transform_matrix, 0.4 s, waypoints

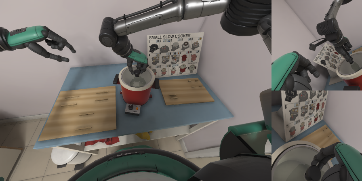R 459 -78 211, 0 0 -100, 26 -97 0, 28, tips 17 25 124, 24 68 125, 7 69 125, -10 42 56, -22 42 51. L 459 190 324, 21 -55 -81, -27 76 -59, 17, tips 15 -25 124, 15 -69 125, 7 -44 74, -10 -40 66, -22 -39 59. Base. Head -9 48. Camera 103 -11 513, 61 -10 -79, -16 -99 1
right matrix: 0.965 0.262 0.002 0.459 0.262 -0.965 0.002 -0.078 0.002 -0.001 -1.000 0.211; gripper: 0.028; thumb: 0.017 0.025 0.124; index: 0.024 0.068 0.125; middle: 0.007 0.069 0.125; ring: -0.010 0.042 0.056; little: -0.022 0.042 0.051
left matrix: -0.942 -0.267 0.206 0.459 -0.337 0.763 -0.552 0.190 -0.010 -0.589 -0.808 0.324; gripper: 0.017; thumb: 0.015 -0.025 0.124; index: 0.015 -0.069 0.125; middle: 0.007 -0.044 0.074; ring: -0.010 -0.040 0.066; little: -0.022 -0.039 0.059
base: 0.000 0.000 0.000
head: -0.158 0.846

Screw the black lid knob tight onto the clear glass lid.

right matrix: 0.980 0.200 -0.006 0.458 0.200 -0.980 -0.005 -0.079 -0.007 0.004 -1.000 0.211; gripper: 0.014; thumb: 0.018 0.042 0.120; index: 0.023 0.059 0.123; middle: 0.006 0.059 0.122; ring: -0.010 0.041 0.058; little: -0.022 0.042 0.050
left matrix: -0.942 -0.266 0.206 0.459 -0.337 0.763 -0.552 0.189 -0.010 -0.589 -0.808 0.325; gripper: 0.016; middle: 0.006 -0.044 0.075; little: -0.021 -0.039 0.059
base: -0.001 0.000 0.000
